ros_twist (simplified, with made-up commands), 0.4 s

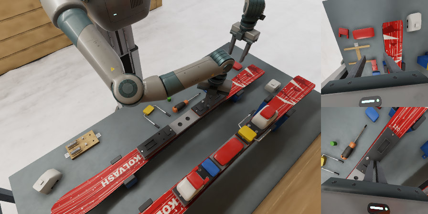R 564 103 109, 0 0 -100, 86 51 0, 9. L 448 434 146, 0 0 -100, 100 0 0, 68. Base. Camera 833 -361 801, -48 33 -81, 62 78 -4

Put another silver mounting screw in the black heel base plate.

right_twist: {linear: {x: 0.000, y: -0.001, z: 0.000}, angular: {x: 0.00, y: 0.00, z: -0.01}}
right_gripper: {position: 0.000}
left_twist: {linear: {x: 0.000, y: 0.000, z: 0.000}, angular: {x: 0.00, y: 0.00, z: 0.00}}
left_gripper: {position: 0.068}
cmd_vel: {linear: {x: 0.000, y: 0.000}, angular: {z: 0.000}}
